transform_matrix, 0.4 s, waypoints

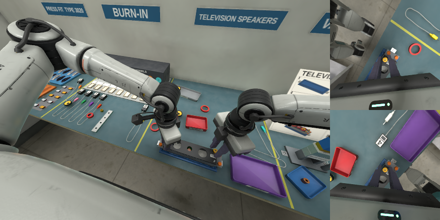R 379 -116 58, 0 0 -100, -89 -45 0, 27. L 343 84 58, 0 0 -100, 78 62 0, 23. Base. Camera 145 24 497, 64 21 -74, 31 -95 0
right matrix: 0.448 -0.894 0.000 0.379 -0.894 -0.448 0.000 -0.116 0.000 0.000 -1.000 0.058; gripper: 0.027
left matrix: -0.624 0.782 -0.001 0.343 0.782 0.624 0.000 0.084 0.001 0.000 -1.000 0.058; gripper: 0.023
base: 0.000 0.000 0.000

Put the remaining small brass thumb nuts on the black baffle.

right matrix: 0.449 -0.893 0.001 0.379 -0.893 -0.449 0.001 -0.116 0.000 -0.001 -1.000 0.061; gripper: 0.023
left matrix: -0.622 0.783 -0.001 0.343 0.783 0.622 0.000 0.085 0.001 0.000 -1.000 0.061; gripper: 0.032
